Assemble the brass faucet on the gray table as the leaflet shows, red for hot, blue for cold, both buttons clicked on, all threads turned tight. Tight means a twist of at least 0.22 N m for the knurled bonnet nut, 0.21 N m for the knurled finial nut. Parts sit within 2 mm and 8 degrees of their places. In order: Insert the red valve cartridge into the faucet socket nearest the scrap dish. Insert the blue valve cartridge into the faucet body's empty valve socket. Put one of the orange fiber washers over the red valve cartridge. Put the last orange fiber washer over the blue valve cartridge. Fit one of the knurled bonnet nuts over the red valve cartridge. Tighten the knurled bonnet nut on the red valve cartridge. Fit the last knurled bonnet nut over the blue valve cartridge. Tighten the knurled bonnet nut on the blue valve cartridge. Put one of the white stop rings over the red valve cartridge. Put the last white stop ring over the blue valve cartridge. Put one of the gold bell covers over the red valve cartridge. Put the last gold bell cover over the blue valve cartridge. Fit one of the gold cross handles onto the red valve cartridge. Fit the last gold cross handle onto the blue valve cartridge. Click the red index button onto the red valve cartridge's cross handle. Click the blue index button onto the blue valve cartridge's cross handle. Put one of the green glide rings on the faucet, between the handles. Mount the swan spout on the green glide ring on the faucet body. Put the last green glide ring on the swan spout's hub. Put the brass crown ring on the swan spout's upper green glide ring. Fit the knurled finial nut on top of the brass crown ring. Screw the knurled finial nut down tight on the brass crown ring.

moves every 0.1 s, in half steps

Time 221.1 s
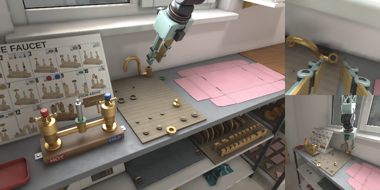C534 R519597476475589539580496560039e564410413

R494522511
R497514506
hold
R500500500500500500500
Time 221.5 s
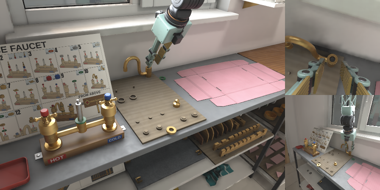C534 R518600477476588540580495559039e562413414

hold
hold
R497506503
R496514507
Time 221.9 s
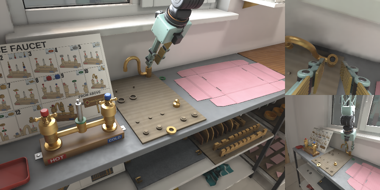C534 R518600478476589540580495560039e562413414

R493524510
R493528510500498500500
R491532511
R491532514
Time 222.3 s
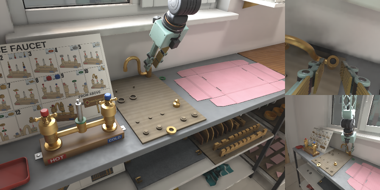C534 R516606480476589539580495560039e560419417

R493526513
R496520507
R497514506
R496510504
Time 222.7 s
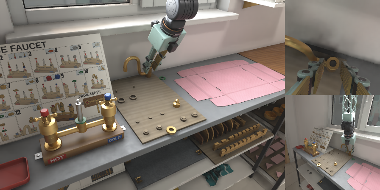C534 R515610482476589539580495560039e559423420

hold
hold
R500500500500500500482
hold
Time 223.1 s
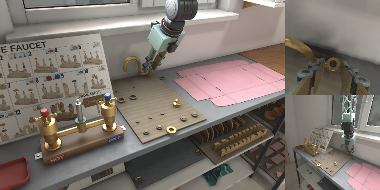C534 R515611482475589539580495560035e558424420

hold
hold
hold
hold
R500488500
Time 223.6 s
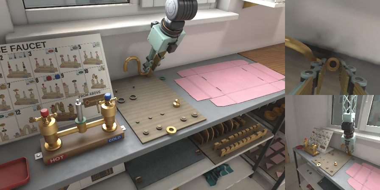C534 R515611482476589539580495560030e558424420

R500476500
R500466500
R500464500
R500464500
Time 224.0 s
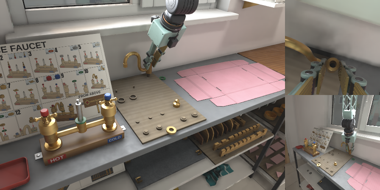C534 R515605482476589539580495560030e560419418

R500464500
R500468500
R499468499
R493468487500498503500
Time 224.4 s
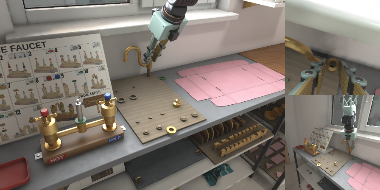C534 R515598482476589539580495560030e562414415

R485468470500494500500
R471464445500486497500
R459462425497480494500
R455462415494472491500
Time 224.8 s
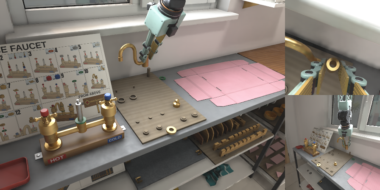C534 R509591469474589536572493569030e561407407

R455466415493466490500
R457468422493464490500
R457470425494464489500
R458472426496466487500
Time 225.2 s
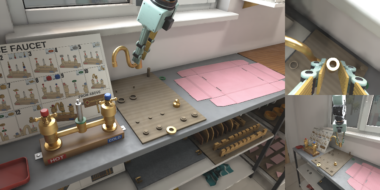C534 R501584453474593527551490585030e559400397

R457472425497466486500
R457474425497466486500
R457474422499464487500
R459476425499464487500
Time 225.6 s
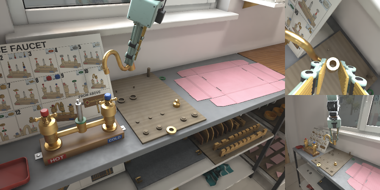C534 R493579438477595520527486595029e555395387

R461478426497464489500
R459476425494464491490
R461476426494464494500
R461476429490464499500
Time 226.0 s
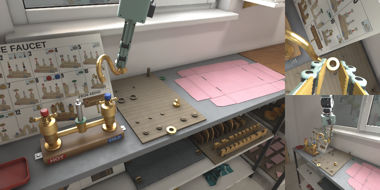C534 R485574423480597513500486599029e552392377

R462478431486466500500
R466480435483468506500
R466480438482470510500
R466482443483472514500
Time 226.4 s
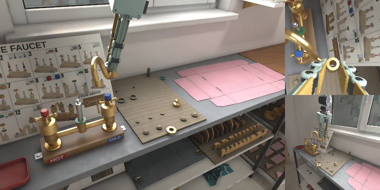C534 R478571409476597500478495597029e552390373

R468482445483472517500
R468480445483472520500
R466480440484472521500
R461480432484470521500
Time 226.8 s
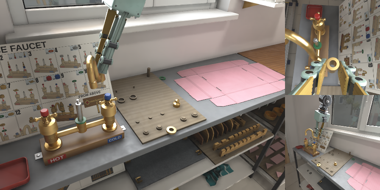C534 R472567397467593485459499591029e553389373

R457480422489468520500
R455480421491470517500
R461486426493478513500
R468496442493486507500
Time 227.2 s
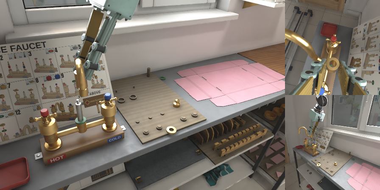C534 R463564381462589475443498582029e550389369

R480508463494492503500
R490516482496496501500
R497522494
R500520500
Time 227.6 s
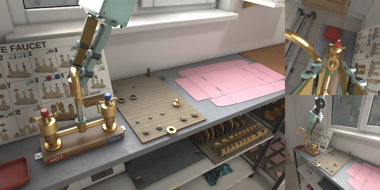C534 R461568377462588473440499580029e546392368

hold
hold
R500498500
hold
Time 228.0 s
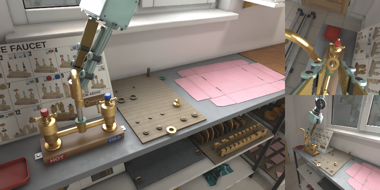C534 R461569377462588473440499580029e546393369

hold
R500500500497494500500
R499500501497490500500
R499502504497486500500
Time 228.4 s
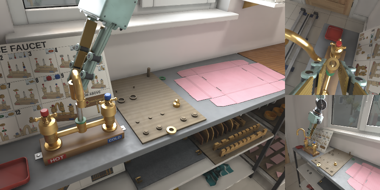C534 R461569377464588470436500577029e545394370

R500502503497486500500
R500504503497486500500
R499506501496486501500
R499508501496488501500
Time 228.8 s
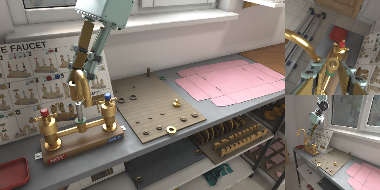C534 R461570377467588465428501570029e543397373

R500512500497492500500
R500518500
R500522500
R500522500
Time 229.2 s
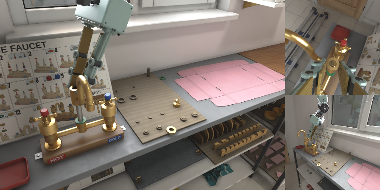C534 R460574378468587463427502568029e541400375

R503516500
hold
hold
hold
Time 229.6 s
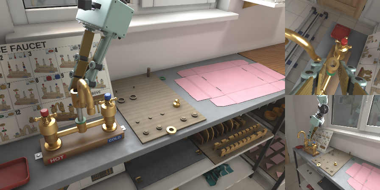C534 R461576378468587464427501568029e540401376

hold
R500510500
R500524500
R500536500
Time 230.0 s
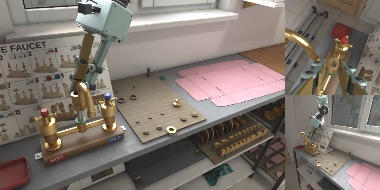C534 R461579378468587464427502568029e539403376

R500540500
R500540500
R500538500
R500530500
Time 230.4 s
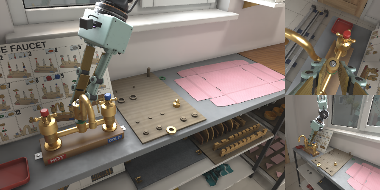C534 R461588378468587463427502568029e535409379

R500522500
hold
R500504500
hold
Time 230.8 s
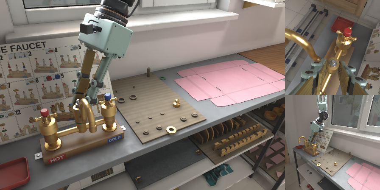C534 R461590378468587464427502568029e534411380

hold
R500502500500500500511
hold
hold
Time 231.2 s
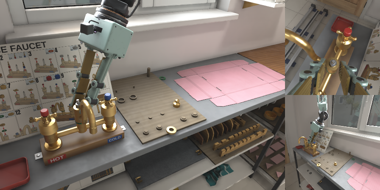C534 R461590378468587464427501568039e534411380

hold
hold
hold
R503492503
R508478509
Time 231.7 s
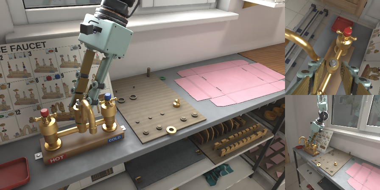C534 R461590378468587464427502568040e534411380

R514464514
R518454521
R527452533
R541456550500500497500
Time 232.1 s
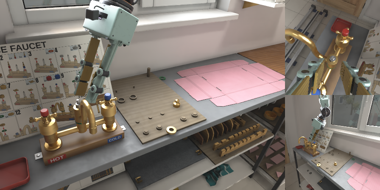C534 R465581382467587464427501568040e540404380

R555468567503502494500
R563484578504504490500
R566498584506506489500
R566510587507508487500
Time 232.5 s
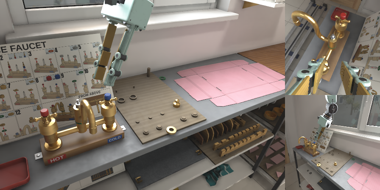C534 R477576398470590467429502571040e550400387

R566518587510508484540
R566522587511508483540
R566526587511508483540
R565530585511510483540
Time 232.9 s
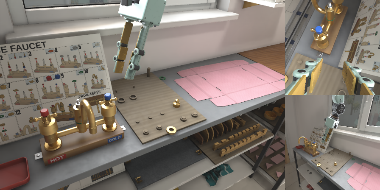C534 R491580416477594474434504575058e556401395

R563534584513510485540
R563534584513508485540
R565536582513508485535
R565538585513510485500
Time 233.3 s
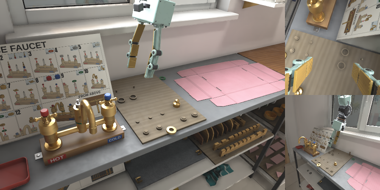C534 R504587434484597481439505579103e560405404

R563540584514510486500
R565540582516510485500
R562542579516510485500
R560542581517510486500
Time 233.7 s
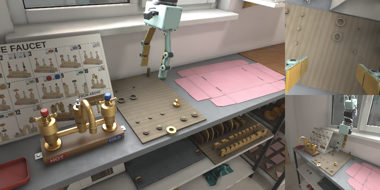C534 R517595451491599489446504584115e563410412

R560544581516508487500
R560548581514508489500
R556548577511506489500
R553548568509504492500
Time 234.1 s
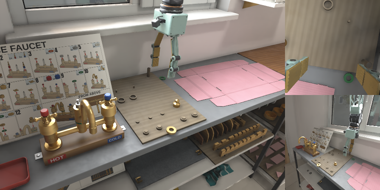C534 R529604468498600496451502587115e566418422

R541544555509502494500
R530538538
R514532520
R507530507
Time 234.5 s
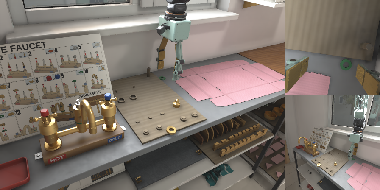C534 R536612476500600499451501587115e568425428

R501524501
hold
hold
hold
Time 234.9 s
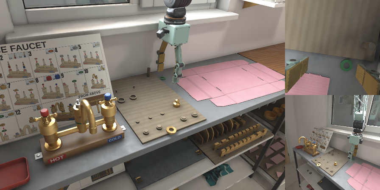C534 R536615476500600500451500587116e567427429

hold
R500512500
R500522500
R500530500
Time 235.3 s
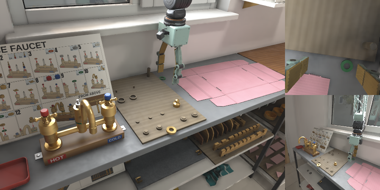C534 R536618476500600500451500587115e567429430

R501526499
R500518500
R500512500
R500508500
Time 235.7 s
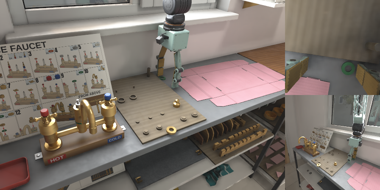C534 R536622476500600500451500587115e566432431

R501508499
R503506494
R504502493
R504500490
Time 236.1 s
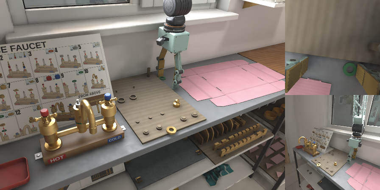C534 R537623475500600500451500587115e565433431

R507500487
R510500482
R513498476
R514500475
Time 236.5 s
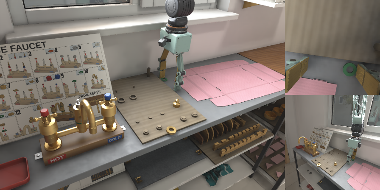C534 R539623472500600500451500587115e566431430

R514500475
R511500477
R509498480
R503490492
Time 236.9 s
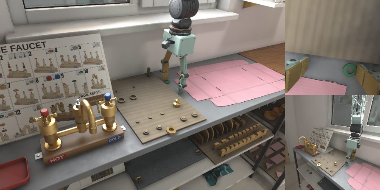C534 R541623467500600501451499587115e566429429

R500480500
R497472506
R494472511499502499460
R491478517499502499460
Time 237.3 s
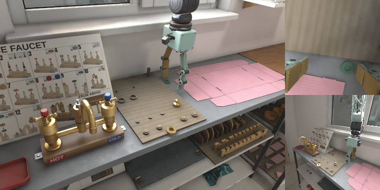C534 R541618468500600500452500588115e567425428

R489484523500500500460
R486490525500500500460
R486492525500500500460
R487498524500500500460
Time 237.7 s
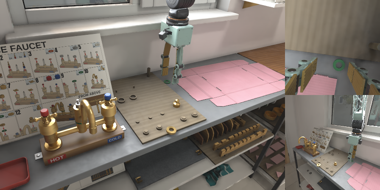C534 R538615473500600500452500588075e567425428

R490500521
hold
R499500504
R500500500
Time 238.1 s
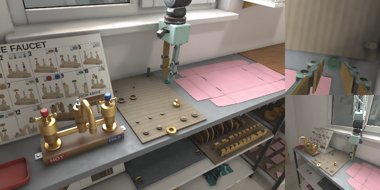C534 R536615476500600500452500588043e567427429

hold
hold
hold
R501510501
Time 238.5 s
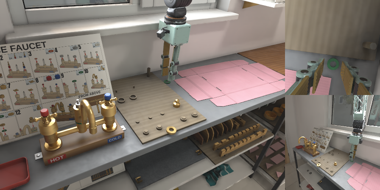C534 R536615476500600500452500588043e567427428

R501518504
R501526504
R501526501
R500520500
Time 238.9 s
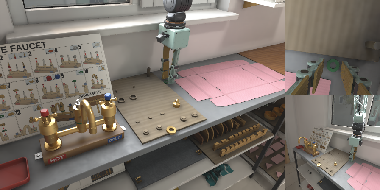C534 R537620476500600500452501588043e566431430

R499512501
hold
R500504500
hold
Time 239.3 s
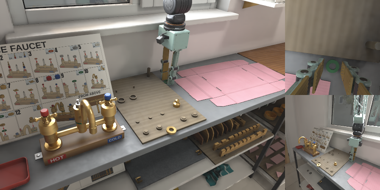C534 R537622476500600500452500588043e566432431

R500500500500500500485
R500500500
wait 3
R500502500500500500495
hold
hold
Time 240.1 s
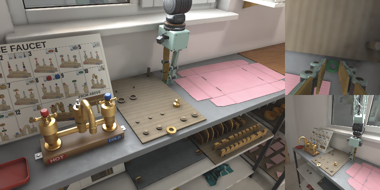C534 R537621476500600500452500588031e566432431

R500486500
R499472499
R489464486
R476466470
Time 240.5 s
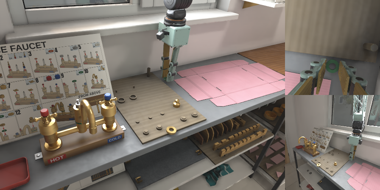C534 R535616475500600500452500588031e566428429

R459464447499502499500
R444456429499506499500
R437452419499510499500
R434454416497512500500
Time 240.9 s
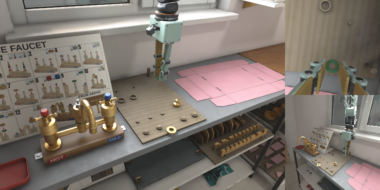C534 R524607460500600501457499590031e560419417

R434456416497514500500
R434458416497514500500
R433460415496516501500
R433460415496516501500
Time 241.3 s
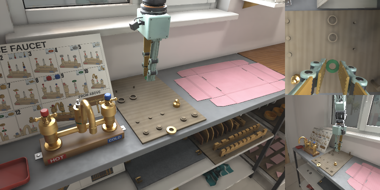C534 R510598442500600502467499594031e552411403

R434460413496516501500
R434460413497514500500
R433460415497514500500
R431462413497516500500
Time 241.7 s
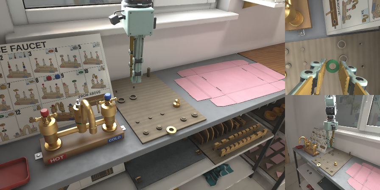C534 R496590424501600501478499598031e545405388

R431462413496516501500
R433462415496516501500
R433464415496514501500
R431464413497514500500
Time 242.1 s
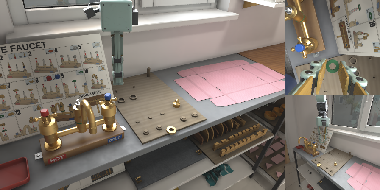C534 R482581405501600501489499599031e540400373

R431464413499516501500
R431468413499516501500
R433468415496512501500
R433470415496508501500
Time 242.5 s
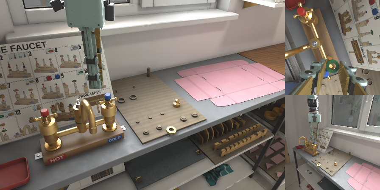C534 R468574387501600501500499600031e535398359

R441478426496506501500
R451488439499504501500
R468502462
R483512477
